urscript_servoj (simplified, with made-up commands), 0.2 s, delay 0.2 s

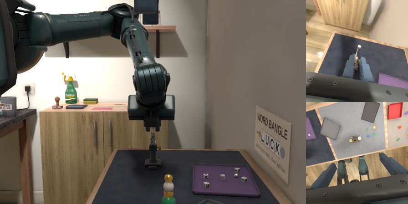R joints 131 38 -101 103 -56 97 -116, 391 -144 1059, 0 0 -100, 0 -100 0, 110. L joints 104 41 -127 118 74 -109 166, 378 330 819, 0 76 -65, 100 0 0, 15. Torso joints 277. Base. Camera 410 -529 1008, -3 99 -14, 100 3 0
right: servoj([2.2823, 0.6596, -1.7601, 1.7945, -0.9726, 1.7011, -2.0213])
right: rq_move(0)
left: servoj([1.8164, 0.7146, -2.2098, 2.0640, 1.2998, -1.9034, 2.9016])
left: rq_move(221)
set_torso([0.277])
set_base([0.000, 0.000, 0.0000])

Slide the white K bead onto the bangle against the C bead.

right: servoj([2.2833, 0.6579, -1.7594, 1.7927, -0.9714, 1.7025, -2.0209])
left: servoj([1.8397, 0.6446, -2.1883, 1.9583, 1.3626, -1.8527, 2.5922])
